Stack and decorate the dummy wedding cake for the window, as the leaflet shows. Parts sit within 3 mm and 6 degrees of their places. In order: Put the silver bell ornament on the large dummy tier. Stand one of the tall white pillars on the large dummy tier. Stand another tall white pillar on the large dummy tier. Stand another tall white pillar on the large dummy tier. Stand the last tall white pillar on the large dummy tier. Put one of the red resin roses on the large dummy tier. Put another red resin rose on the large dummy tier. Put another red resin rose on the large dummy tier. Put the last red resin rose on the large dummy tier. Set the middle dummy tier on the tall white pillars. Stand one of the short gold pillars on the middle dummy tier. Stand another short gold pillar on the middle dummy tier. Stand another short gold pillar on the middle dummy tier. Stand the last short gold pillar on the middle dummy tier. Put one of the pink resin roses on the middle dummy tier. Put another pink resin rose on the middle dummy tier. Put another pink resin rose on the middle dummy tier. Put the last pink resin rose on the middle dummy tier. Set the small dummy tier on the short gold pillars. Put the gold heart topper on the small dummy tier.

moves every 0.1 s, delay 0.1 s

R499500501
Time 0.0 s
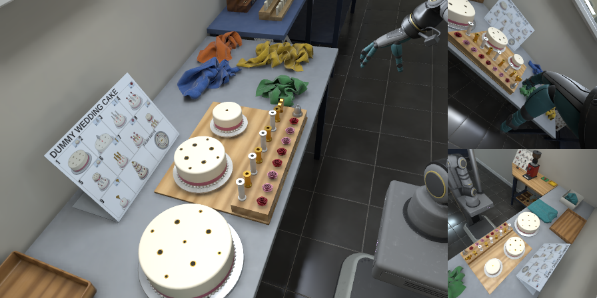C545 R596646462500600500409500543080t513490603i518589604m503590605e618605376

B503504500
B510514500
B519527500
B526538500
B530544500
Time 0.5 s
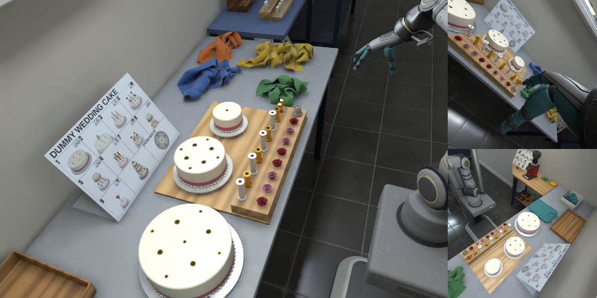C545 R586646456500600500409500543080t513490603i518589604m503590605e608605370

B530544499
B527538499
R501500501 B520529500
B511516500
hold
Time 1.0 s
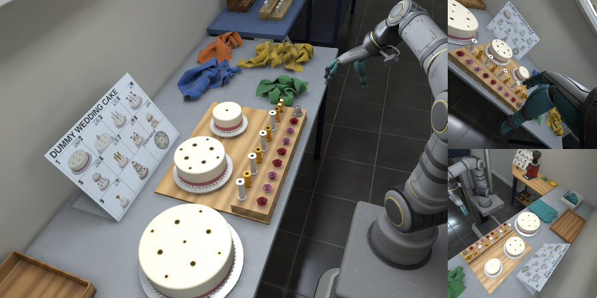C545 R566646445500600500410500543080t513490603i518589604m503590605e589605359

hold
hold
hold
hold
hold
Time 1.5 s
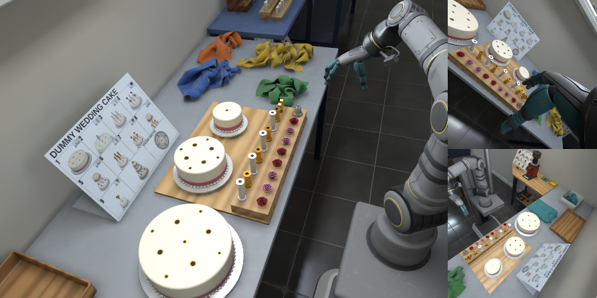C545 R567646445500600500410500543080t513490603i518589604m503590605e590605359

hold
hold
Ri501500500
Rm501500500
Ri502500500m502500500
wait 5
R499501502500501500500
R497505509499504500500
R493512522498509500500
R489522538496515500500
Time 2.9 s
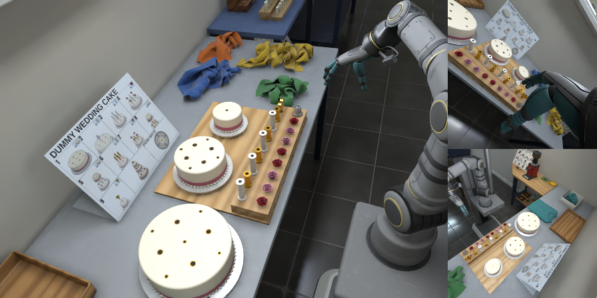C545 R567647447500600499411500546080t513490603i520589604m505590605e589605361

R484533554495521499500
R479546566495527499500
R474557573496531498500e475513557
R470565575498533498500e469520558
R467571573500533498500e463526556
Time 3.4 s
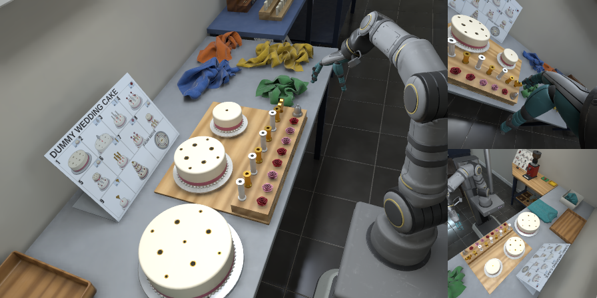C545 R560665472500600492433506574080t513490603i520589604m505590605e582608381

R467572567503531498500
R467570558505527498500
R471562547507523498500
R475551535507518499500
R481537524506512500500
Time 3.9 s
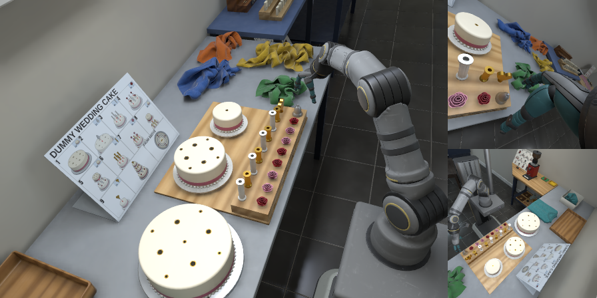C545 R550689494500600495461504592080t513490603i520589604m505590605e571618397

R488522514504507500500
hold
hold
hold
hold
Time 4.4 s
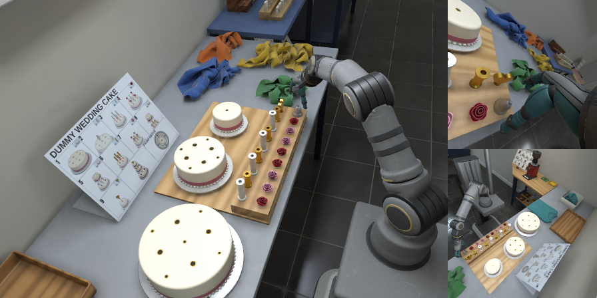C545 R546697499500600500469501595080t513490603i520589604m505590605e566624402

R498515501t500502501i500495501m500497500
R497529502t500508501i500489501m500492500
R497535502t500512501i500486501m500488500
R498530502t500511501i500488500m500488500
R499519501t500509500i500489500m500488500
Rt500505499i500489500m500488500
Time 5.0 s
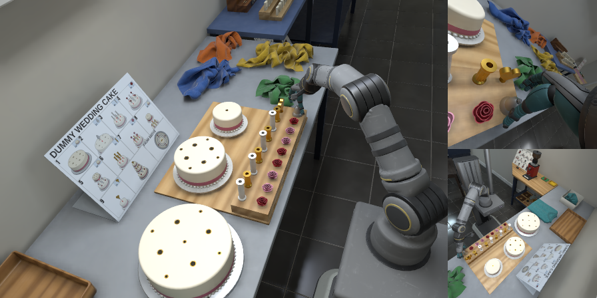C545 R545706499500600500469501595064t513500606i520574606m505578605e565627405

Rt500503498i500496500m500488500
Ri500495500m500495500
Rt500504500i500494500m500495500
Rt500505500m500495500
Rt500505500i500494500m500495500
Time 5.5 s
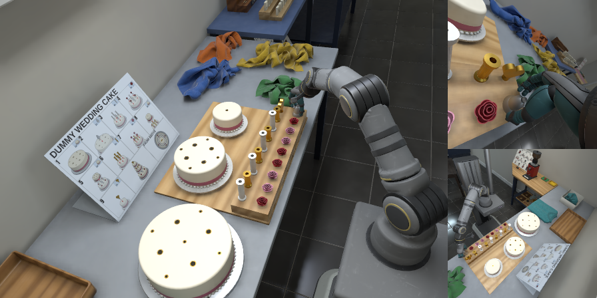C545 R545708500500600500469500595043t513507604i520562606m505564605e565628405

Rt500505500i500494500m500495500
Rt500505500i500494500m500495500
Rt500505500i500494500m500495500
Rt500505500i500494500m500495500
Rt500505500i500494500m500495500
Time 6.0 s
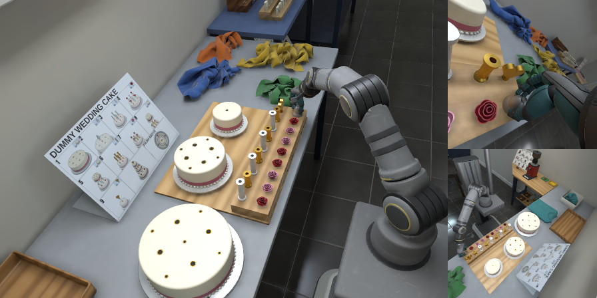C545 R545708500500600500469500595028t513514604i520554606m505556605e565628405

Rt500505500i500493500m500495500
Rt500501500i500498499m500495500
Rm500494500
Rt500506499i499495498m500499499
Rt501512498i499493498m500498498
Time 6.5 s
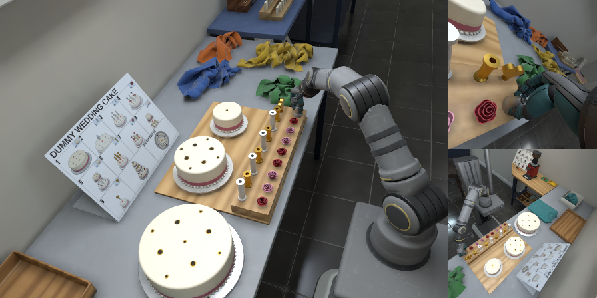C545 R545708500500600500469500595021t513516605i520550605m505550606e565628405

Rt501514497i499492498m500497497
Rt501513498
Rm500496498
hold
hold
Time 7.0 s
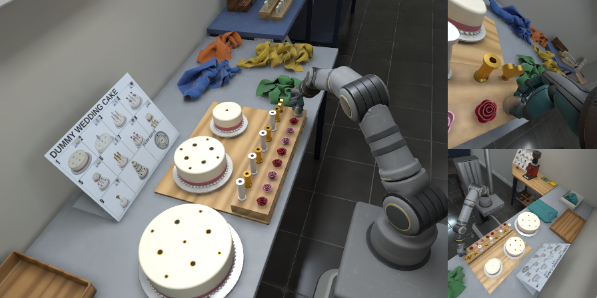C545 R545708500500600500469500595019t512518605i521548606m506551605e565628405

Rt502513497m499495498
R500496500e500496499
R500490500e500489499
R500480500i498492497e500480499
R500472500t502513497e500473499
R500465500e500469498
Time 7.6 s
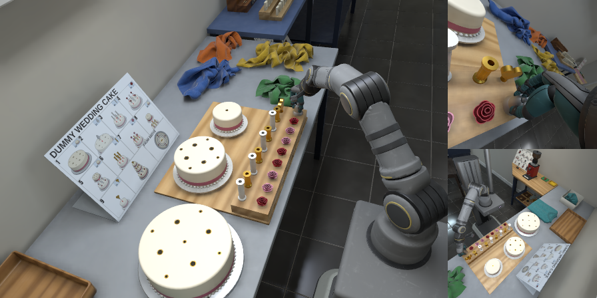C545 R545706500500600500469500595018t512518605i521549606m505551605e565625405

R500465500t502514497m500494498e500468498
R499467500e500469499
R499469499e500470499
R499471500i497491497e500471499
R500471500e500471499
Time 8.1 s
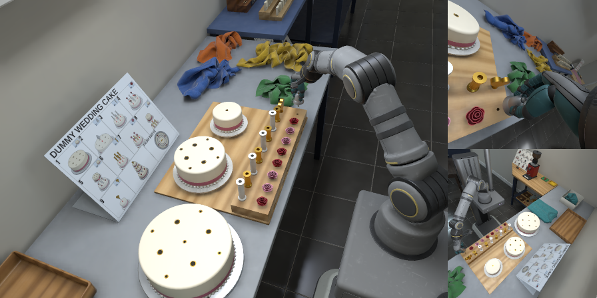C545 R545692500500600500469500595018t513518605i521548606m505550605e565613405

R500471500t502515496e500471500
R500471500e500471500
R500473500e500471500
R500478500e500473502
R500486500
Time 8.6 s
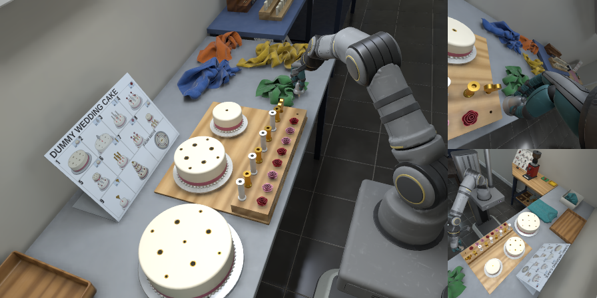C545 R545680500500600500469500595018t513518604i520549606m505550605e565599405

hold
hold
hold
R491497487501497500500
R482496473501493500500
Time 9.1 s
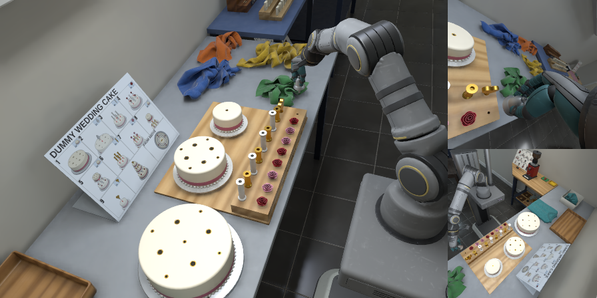C545 R545677499500600500469500595018t513518604i520549606m505550605e565597405

R471495457500489500500
R465495447500486500500
R461495441500485500500
R460495438500484500500
R459495438499484500500
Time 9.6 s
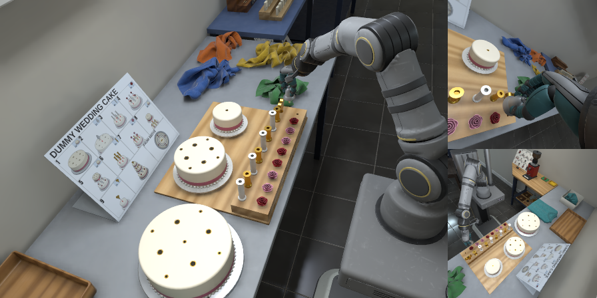C545 R531676480500600501453499588018t513518604i520549606m505550605e566587394

R459495438499483500500
R460495439499484500500
R460496438500484500500
R459497438500484500500
R459498438500484500500
